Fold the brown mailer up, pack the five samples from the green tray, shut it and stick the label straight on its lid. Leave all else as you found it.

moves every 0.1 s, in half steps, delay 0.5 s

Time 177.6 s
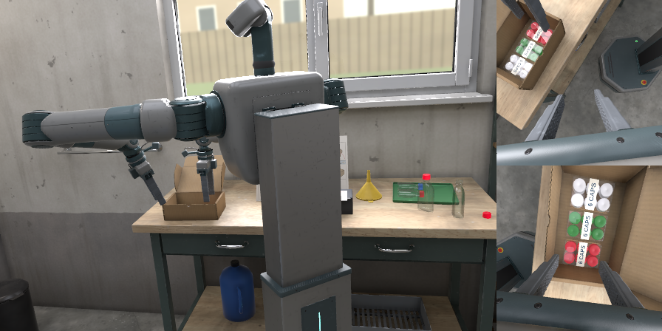C515 R446648691499600501516499599080e531573701 L405635641531594516546500411060e347545558

R644460541498576499500
R644464545498580499500
R645466546498582499500e643480492
R646468545498580499500e642480484
R647472540498576499500e645476476
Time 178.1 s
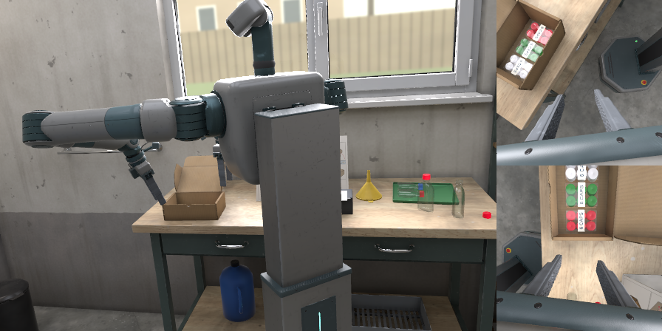C515 R471635691499600501539499592069e555566707 L405635641531594516546500411060e347545558

R648476536498572499500
R649480532498566499500
R651484528498562499500
R652488524498556499500
R652488521500554500500
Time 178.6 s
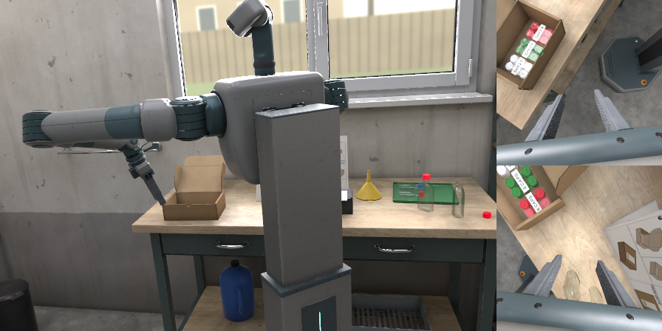C515 R499629700499600501581500558069e584563705 L405635641531594516546500411060e347545558

R651490518500552500500
R652492517501552498500
R652492517500552497500
R652494514498552499500
R653494512498552499500
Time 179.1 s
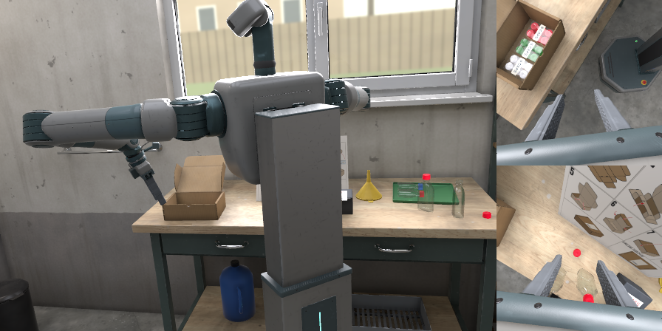C515 R529626707499600500598501519069e614559695 L405635641531594516546500411060e347545558

R653496510500552500500
R652498507501554498500
R653500502501556498500
R652500501501556498500
R652502497500556500500
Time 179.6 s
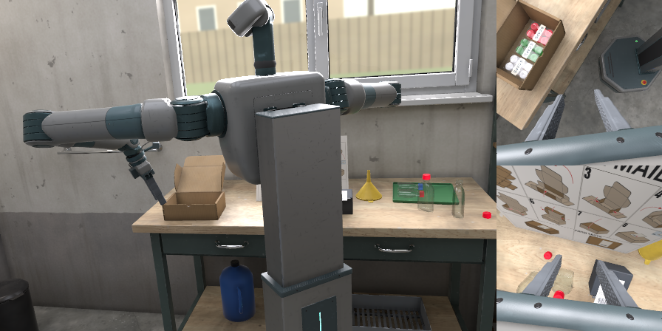C515 R556625710499600500599501486069e633555682 L405635641531594516546500411060e347545558

R652504497500556500500
R652506494500556500500
R650506493501558498500e541472416
R652506494501558498500
R651510498501562498500
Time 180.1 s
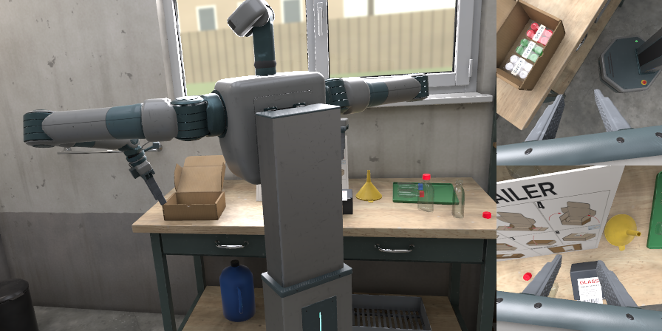C515 R589625712499600500585500447069e654546658 L405635641531594516546500411060e347545558

R650514503500564500500
R649522512498568499500
R647526520498572499500
R643532532501576498500
R639540542501580498500
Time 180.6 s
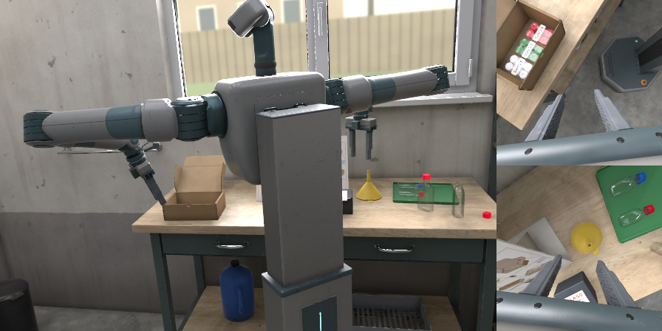C515 R619627712499600500558501418069e663540641 L405635641530594516546500411060e347545558

R633546550501582498500
R626556552500580497500
R601578546501568496500
R575594534502550497500
R543576520502530497500
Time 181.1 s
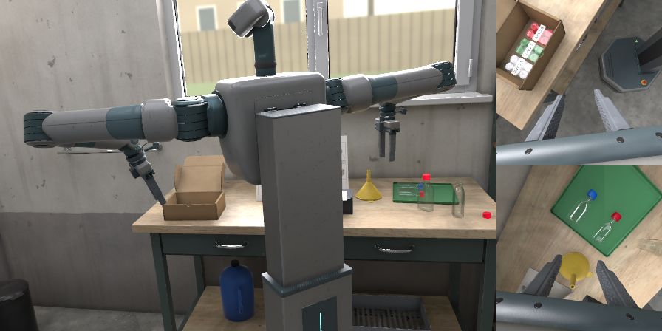C515 R648633717499600499511500401069e663539638 L405635641530594516546500411060e347545558

R521544508
hold
hold
hold
hold
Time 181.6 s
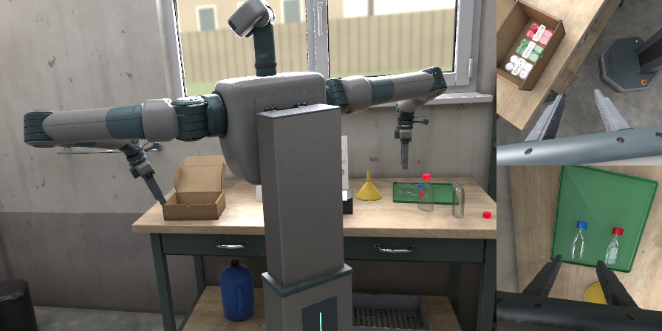C515 R668648726499600499468499405069e659545649 L405635641530594516546500411060e347545558

hold
hold
R497498498
hold
R497496498
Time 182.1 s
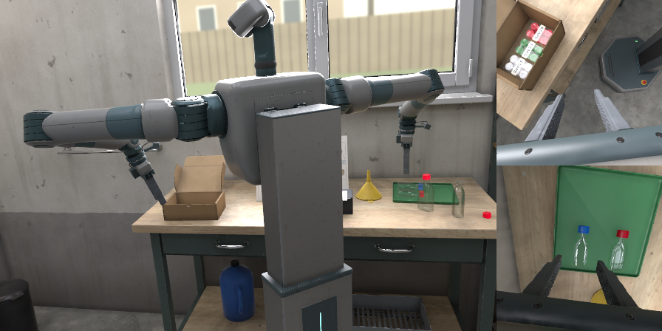C515 R669650726500600500466500406069e658546650 L405635641530594516546500411060e347545558

R497496498
hold
hold
hold
R499526494500498500500
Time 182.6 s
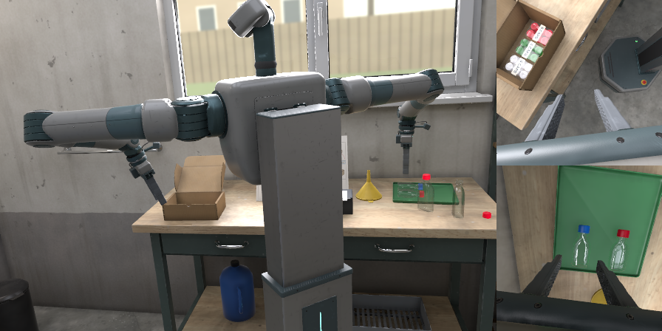C515 R668650727500600500466500406069e658546650 L405635641530594516546500411060e347545558

R500554490500494500500
R500576487
R501578488500494500500
R502570491
R500558493
R501538496
hold
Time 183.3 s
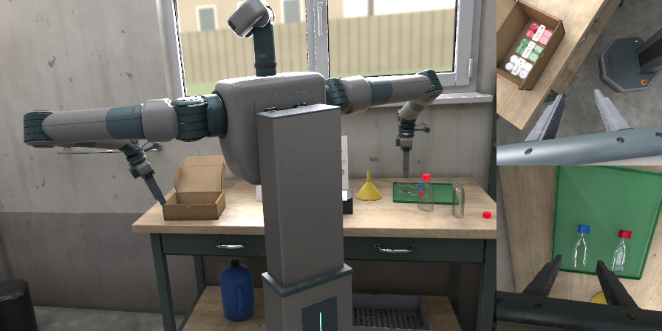C515 R668657726500600500468500405069e657548652 L405635641530594516546500411060e347545558

hold
hold
hold
R498498499500500500467
hold
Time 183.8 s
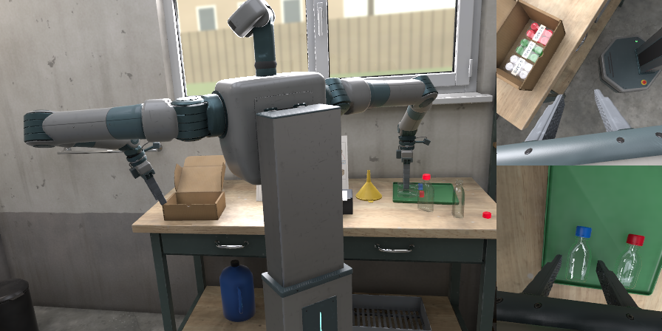C515 R668668725500600500470499405069e655552656 L405635641530594516546500411060e347545558

hold
hold
R498478496
R498444496
R498404496
R495372494500498500500
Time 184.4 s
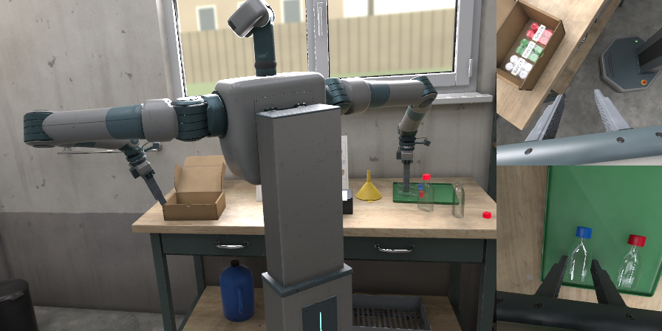C515 R668669725500600500469499405045e655552657 L405635641530594516546500411060e347545558

R475362486502492501500
R449368474500482500500
R420386463500472500500e530468430
R398406453500464500500
R378424449500460500500
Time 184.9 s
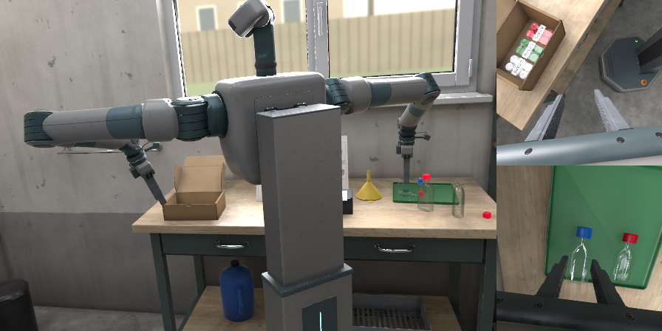C515 R668660725500600500470500405045e656549654 L405635641530594516546500411060e347545558

R367436448499458502500
R360446453499458502500
R356456462499460502500
R350464473499462502500
R348474483499464502500
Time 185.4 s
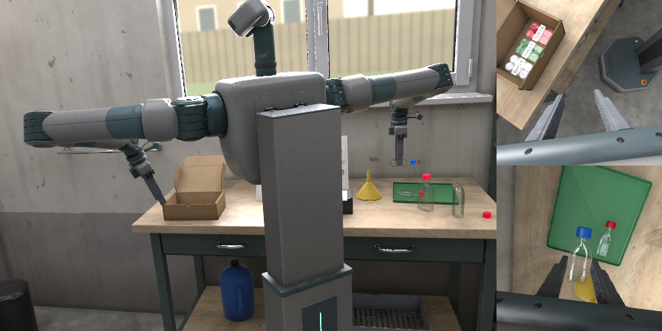C515 R653635718500600501487501401045e663539638 L405635641530594516546500411060e347545558

R346480492499466502500
R346486495499468502500
R346488499499470502500
R346488499499470502500
R347490500500470500500
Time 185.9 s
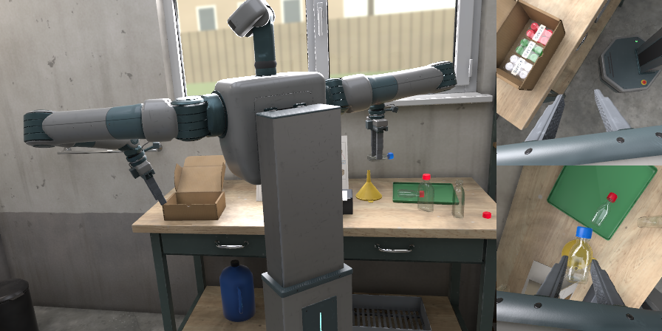C515 R625627712500600501514501401045e663538638 L405635641530594516546500411060e347545558

R348490499500470500500e442538604
R348492496500470500500e434532605
R346492495502470501500e424532605
R346494492502472501500e416534605
R348498486499472502500e408536603
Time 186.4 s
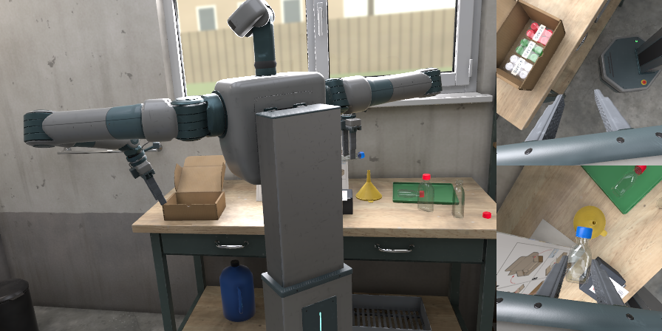C515 R598625712500600500533500406045e658543650 L405635641530594516546500411060e347545558

R348500483499472502500e399534602
R347502480500472500500e387534600
R348502479502474501500e382530594
R348502479502474501500e370530590
R348504476500474503500e366526582
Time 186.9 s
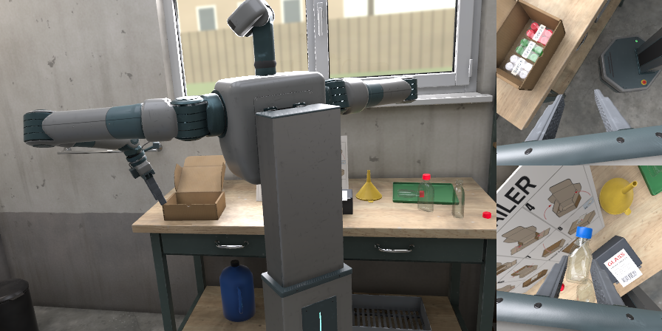C515 R564624711500600500553500415045e641552675 L405635641530594516546500411060e347545558

R348504476500472503500
R350506473502472501500
R352510471502470501500
R352514467500468500500
R355516464500466500500
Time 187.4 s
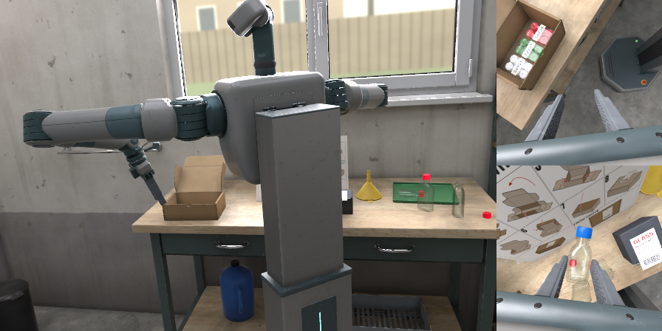C515 R537625707500600500567500425045e623557690 L405635641530594516546500411060e347545558

R356520459500464500500e349520532
R355524456500464503500
R358526453500462503500
R359528452500460503500
R360530453502460501500
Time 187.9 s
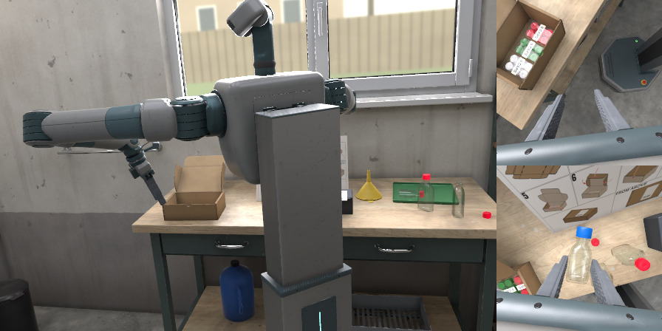C515 R506627702500600500581500441045e595562703 L405635641530594516546500411060e347545558

R362530457502462501500
R362530467502468501500e357514480
R364530478500474503500e362510474
R364526491500482503500e366504469
R366526505
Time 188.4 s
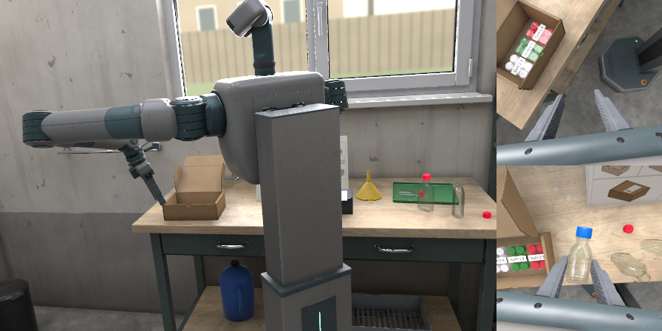C515 R475633692500600499594500466045e559568707 L405635641531594516546500411060e347545558

R369524514
R370524523503498502500
R371522526
R372522527
R394518521
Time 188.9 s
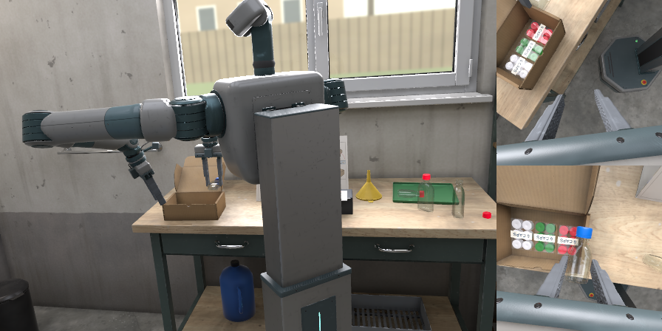C515 R447640688501600499599499483045e531570701 L405635641531594516546500411060e347545558

R433510512
hold
R494498505
hold
hold
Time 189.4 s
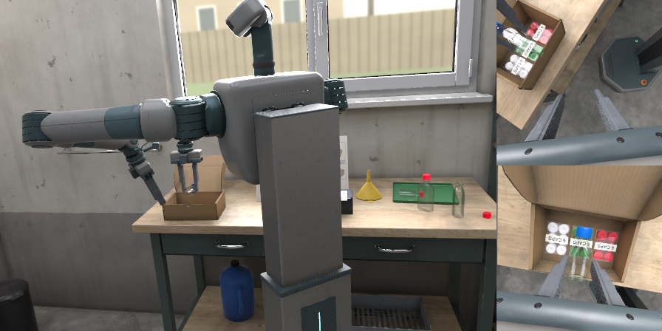C515 R423644692501600499599499484045e511571692 L404635641531594516546500411060e347545558

hold
R504528505
R506556512
R509578514e487536480
R509580514
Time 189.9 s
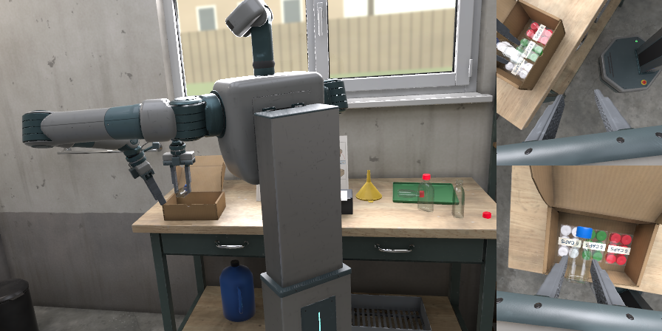C515 R417645694500600500599500484045e502571687 L405635641531594516546500411060e347545558

R506570509
R504556505
R504536501
R503518500500500500512
hold
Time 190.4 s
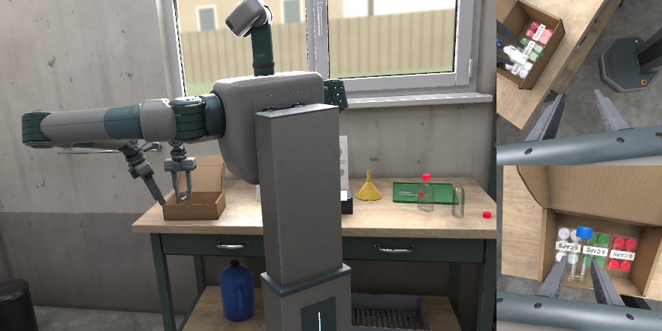C515 R417654695500600500599500484045e502574686 L404635641531594516547500411060e347545558

hold
R504498498
R504490498
R504456495
R506418492
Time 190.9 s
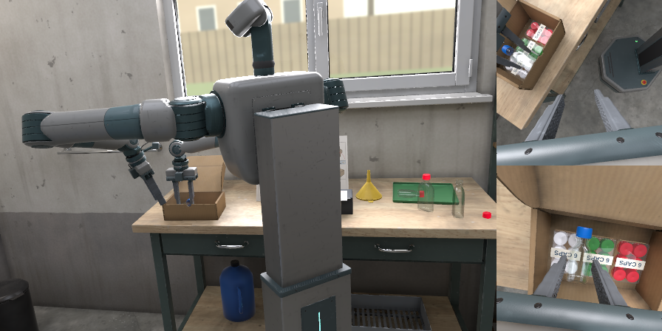C515 R417664696500600500599500484057e500579683 L405635641531594516546500411060e347545558

R526394485e534450541
R556390479500500500505e561450556
R593412472e591464566
R622438471498500499503e614482565
R642458471e629492562
R649466472498502499500
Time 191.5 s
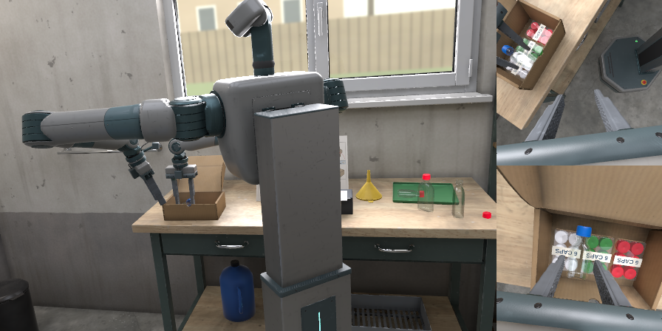C515 R418657696500600500599500484057e503575686 L404635641531594516546500411060e347545558

R652470477498506499500
R654470485498512499500
R654470501497518498500
R651468516497526498503e641486526
R650466530497532498500e641480518
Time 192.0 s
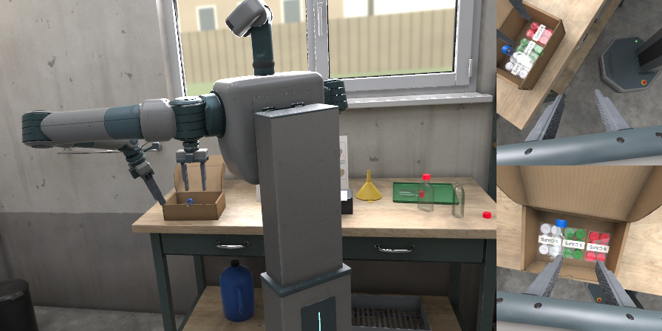C515 R437642691499600501599501484065e525570699 L405635641531594516546500411060e347545558

R647466538498538499500e642476511
R646466542498540499500
R646468542498540499500
R647470540498540499500
R648472539498538499500
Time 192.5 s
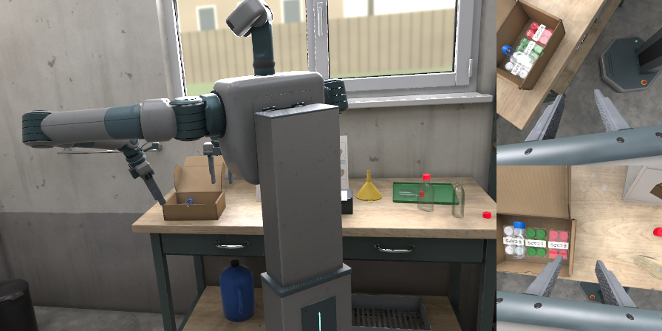C515 R466636691499600501596501474068e554568706 L405635641531594516546500411060e347545558

R649476534498536499500
R652480531498534499500
R652484527500532497500e639470454
R652486524501530498500
R652488521501528498500
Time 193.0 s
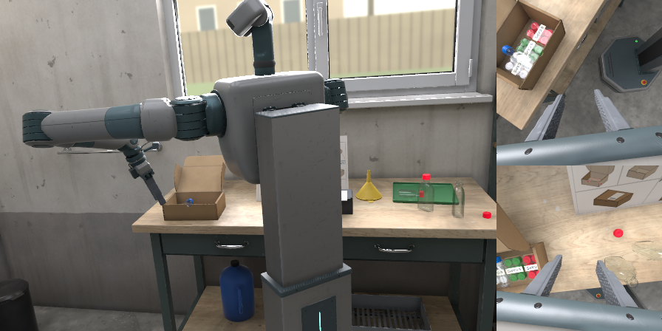C515 R495630700499600500586501449068e583564705 L405635641531594516546500411060e347545558

R651490518500528500500
R652492517498526499500
R652492517498526499500
R652494514498526499500
R653494512500528500500
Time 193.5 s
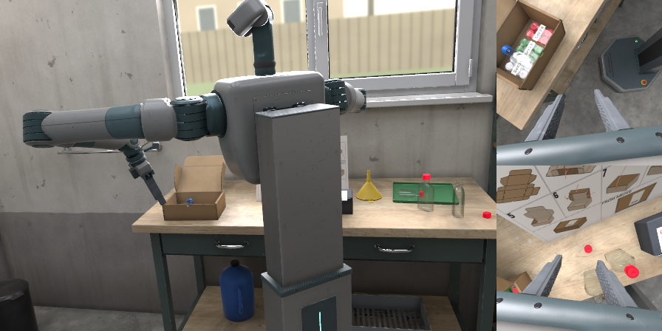C515 R522626706499600500573501432068e607560698 L405635641531594516546500411060e347545558

R653496510501528498500
R653496510501528498500
R652500504501528498500
R652500501500530500500
R652502497500530500500
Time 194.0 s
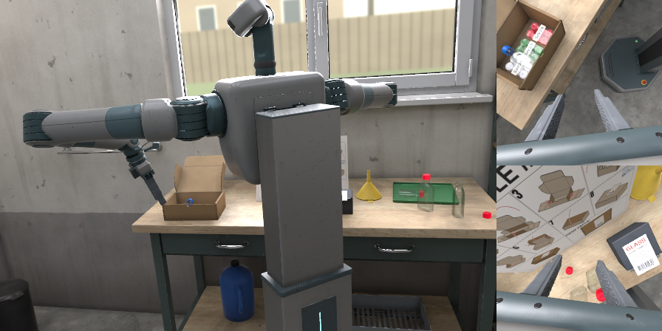C515 R555625711499600500558500418068e637554679 L405635641531594516546500411060e347545558

R654504495500530500500
R652504494501530498500
R652506491501530498500
R652508491501530498500e535476424
R653510490500532497500e529478424
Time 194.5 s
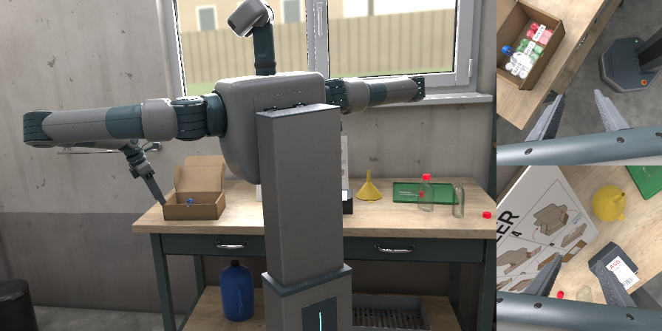C515 R585625713499600500541500409068e654547658 L405635641531594516546500411060e347545558

R651514486500534500500
R650522477500538500500
R646530469501542498500
R640538463501546498500
R634548455501550498500
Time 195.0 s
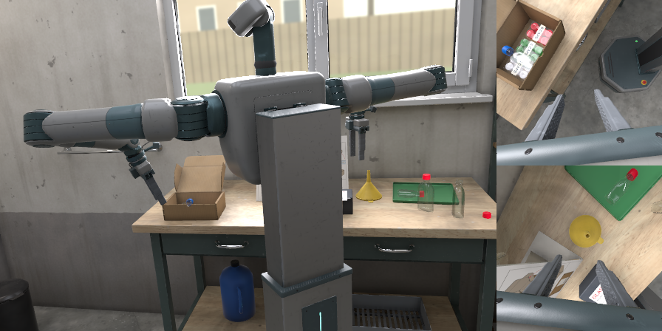C515 R615627712499600500521500402068e662540641 L405635641531594516546500411060e347545558

R624562451501550498500e509496464
R601584456501542498500
R574598465501532498500
R544580478
R521546488
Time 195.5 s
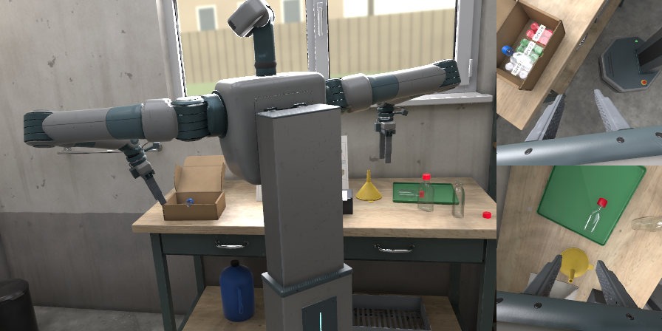C515 R644633708499600500493500400068e666535629 L405635641530594516546500411060e347545558

hold
hold
hold
R500498497500502500500
hold
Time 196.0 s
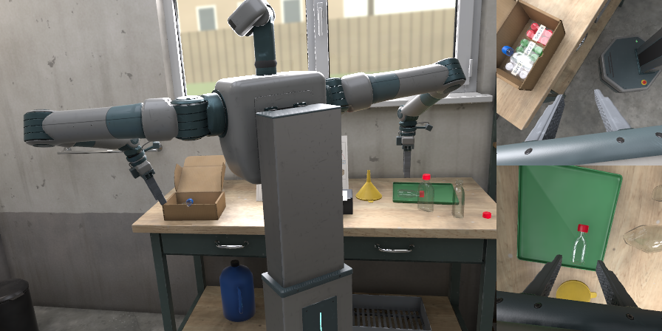C515 R661649701499600500469500405068e666537629 L405635641530594516546500411060e347545558

hold
R498528499500498500500
R498556496
R498576496500496500500
R500576497
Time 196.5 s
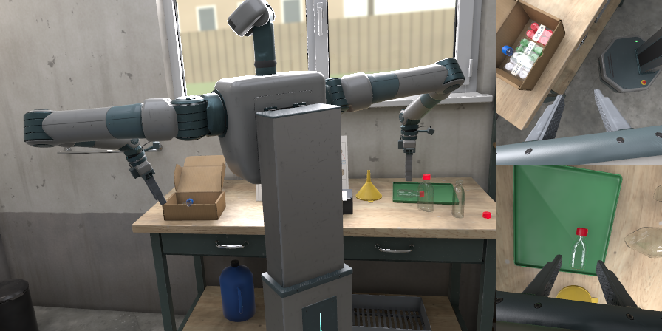C515 R662650701500600500468500405068e666537629 L405635641530594516546500411060e347545558

R500570497
R500558497
R500538497
hold
hold
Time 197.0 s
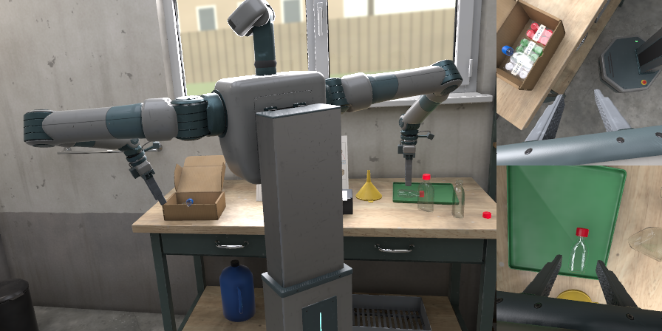C515 R662657701499600500469500405068e665539633 L405635641530594516546500411060e347545558

hold
R500498497
R500498497500500500468
hold
hold
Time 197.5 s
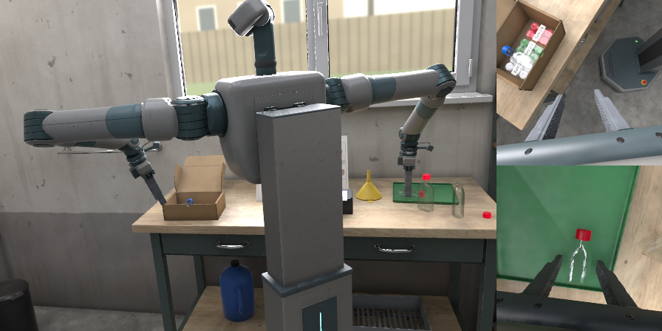C515 R662668701499600500470500405068e663542639 L405635641530594516546500411060e347545558

hold
hold
hold
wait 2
R500478497
R500444497
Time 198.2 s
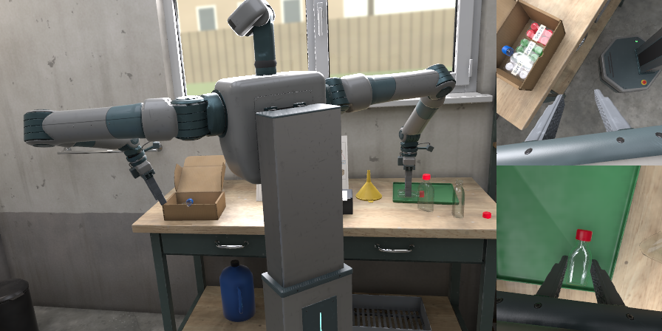C515 R662669701499600500470500405045e663542639 L405635641530594516546500411060e347545558

R498406499e516476449
R494376498500498500500e518474436
R478364506500490500500
R454366515500480500500
R427380528500468500500
R402398537500458500500
R386416539500454500500
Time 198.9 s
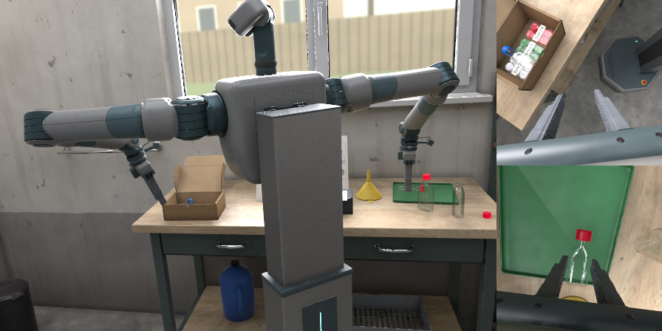C515 R662657701500600500470500405045e665539632 L405635641530594516546500411060e347545558

R372432537500454500500
R364446528500456500500
R357458520500460500500
R354468515500462500500
R350476510500466500500
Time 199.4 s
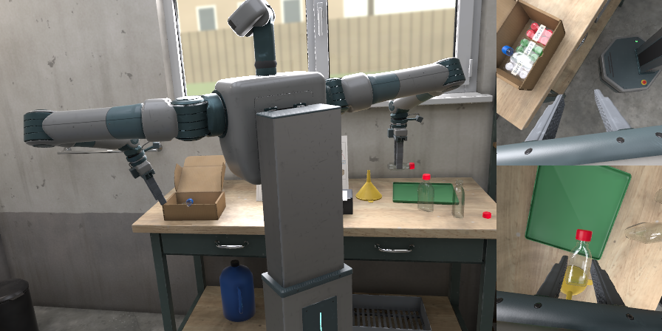C515 R647635707500600500491500400045e666536629 L405635641530594516546500411060e347545558

R348482506499468502500
R348486503499470502500
R349488502499470502500
R349490502502470501500
R348492499502470501500
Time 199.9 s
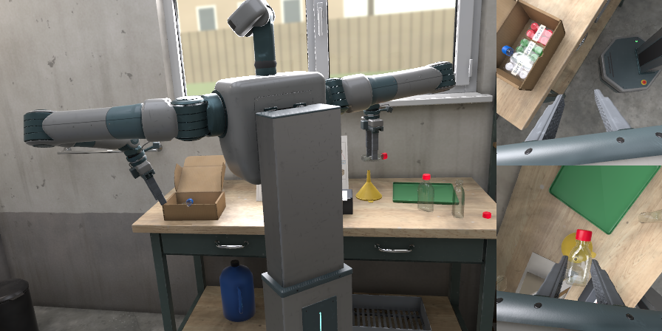C515 R619627711500600500519500402045e663539640 L405635641530594516546500411060e347545558

R348492496502470501500e435534604
R348494493500472500500e422536607
R349494492500472500500e415534606
R348496489499472502500e406534605
R349498484500472503500e400530600
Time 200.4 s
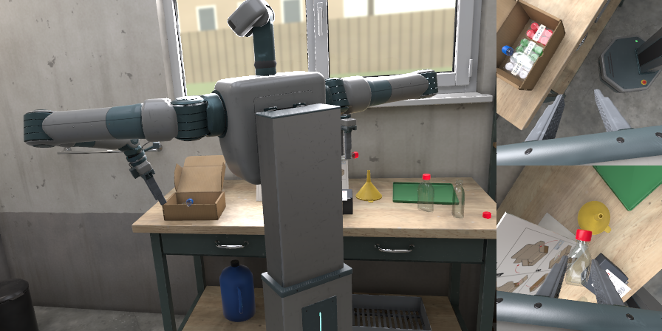C515 R589625712500600500539500408045e654546658 L405635641530594516546500411060e347545558

R349500482502472501500
R350502480502474501500
R350504477500474500500
R351504476500474500500
R351504476499472502500
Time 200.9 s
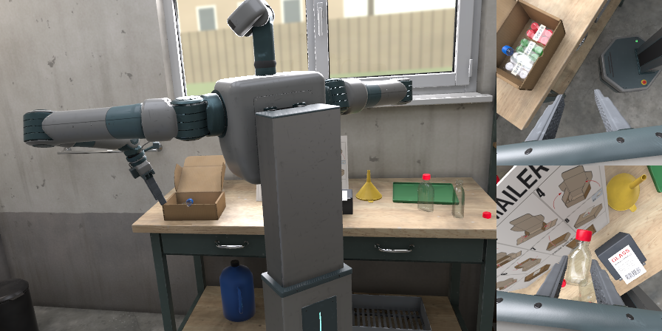C515 R559624711500600500556500417045e638553678 L405635641530594516546500411060e347545558

R351506476502472501500e358522569
R350508473502470501500
R351512468502470501500
R355516464500468503500
R357520460499466502500
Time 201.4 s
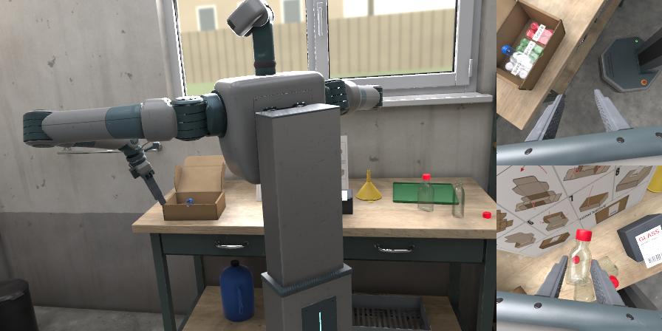C515 R532625707500600500569500428045e619558692 L405635641530594516546500411060e347545558

R360522457500464503500
R359526454502462501500e349520514
R360528453502460501500e352518507
R362530451502460501500e351516498
R364532455502462501500
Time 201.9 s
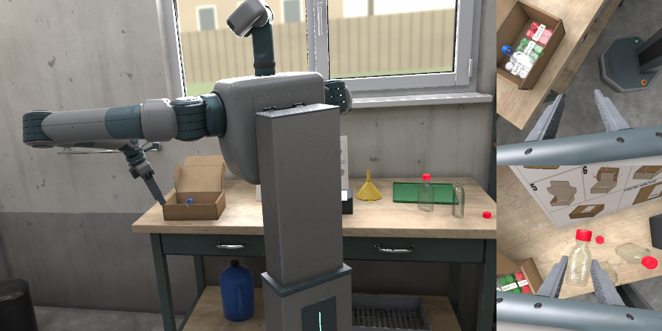C515 R499628701500600500584500446045e584564705 L405635641531594516546500411060e347545558

R363532462500466503500
R366536475500472503500
R368538489500480503500
R373540502502486501500
R376542515
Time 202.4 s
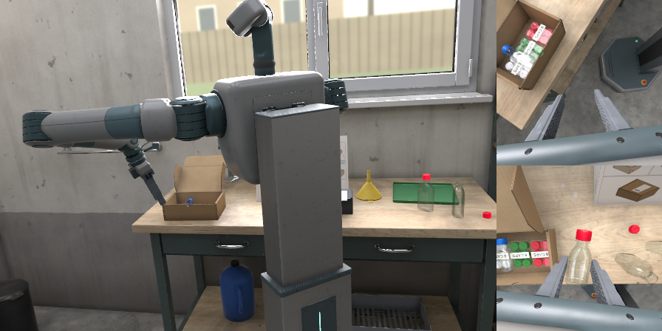C515 R471634692500600500595500470045e555568706 L405635641531594516546500411060e347545558

R397534518
R435522514e436502475
hold
hold
hold
